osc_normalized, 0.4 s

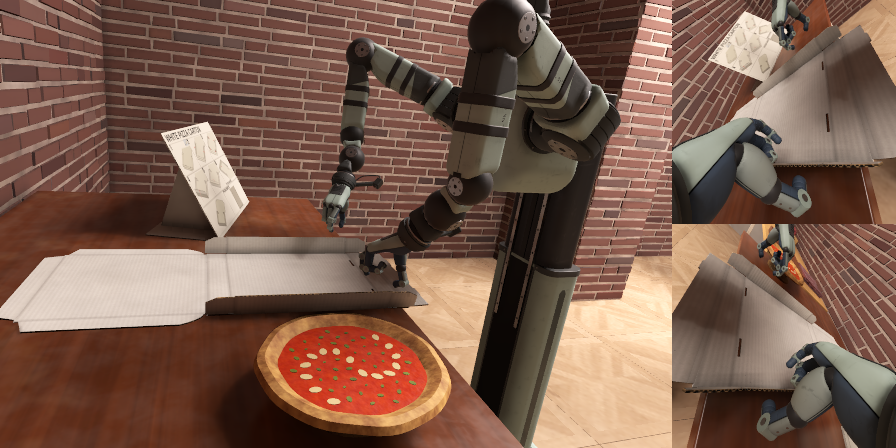R 397 -159 865, 2 5 -100, 63 78 5, 34, tips 14 7 93, 13 72 94, 5 37 62, -9 33 55. L 400 153 864, 4 -4 -100, -62 79 -5, 34, tips 14 -7 92, 13 -72 93, 5 -37 63, -9 -34 55. Base. Camera 745 879 1207, -30 -91 -29, -95 29 10

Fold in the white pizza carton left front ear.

[-0.006, 0.000, 0.004, 0.000, 0.000, 0.000, 0.14, -0.007, -0.002, 0.000, 0.000, 0.000, 0.000, 0.000, 0.000, 0.000, 0.000, 0.000, 0.000, -0.003, 0.000, -0.001, -0.013, 0.000, 0.000, 0.15, 0.000, 0.000, 0.000, 0.000, 0.000, 0.000, 0.000, 0.000, 0.000, 0.000, 0.000, 0.000, 0.000, 0.000, 0.000]
